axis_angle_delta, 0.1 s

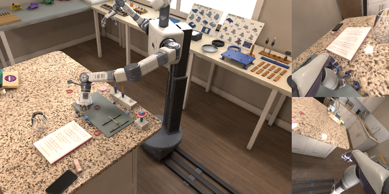R 338 -525 261, 0 0 -100, 100 0 0, 96, tips 15 -12 123, 21 106 124, 4 106 125, -13 107 122, -28 104 102. L 720 299 39, 26 -2 -97, -9 -100 0, 16, tips 15 -25 125, 15 -69 126, 6 -43 74, -10 -40 66, -21 -39 60. Base. Camera 717 1505 1072, -27 -74 -62, -95 32 3

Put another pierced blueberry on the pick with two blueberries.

right position: 0.0 0.0 0.0
left position: 0.7 0.0 -0.9; rotation: 0.44 -0.72 -0.54 0.1; gripper: 1.6; thumb: 0.0 0.0 0.0; index: 0.0 0.1 0.0; middle: 0.0 0.0 0.0; ring: 0.0 -0.1 -0.1; little: 0.1 0.0 0.0
base: 0.0 0.0 0.0
